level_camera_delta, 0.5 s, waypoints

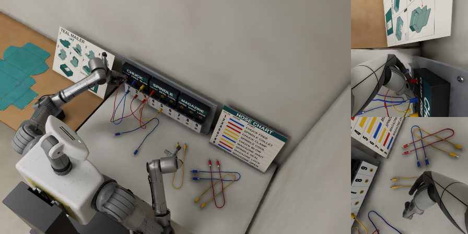R 98 1585 782, -34 54 77, 68 71 -20, 11, tips 16 31 122, 18 70 123, 7 47 80, -11 43 71. L -176 1513 1220, 89 42 16, 45 -88 -17, 0, tips 18 -38 122, 19 -60 122, 7 -48 67, -11 -46 60. Base. Camera 1715, 7 84 54, 100 -8 0

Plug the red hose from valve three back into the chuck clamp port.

R500500500500500500499t500500500i500500500m500500500r500500499 L508501513500500500501t504470485i506526482m500501500r500500500 B500500500
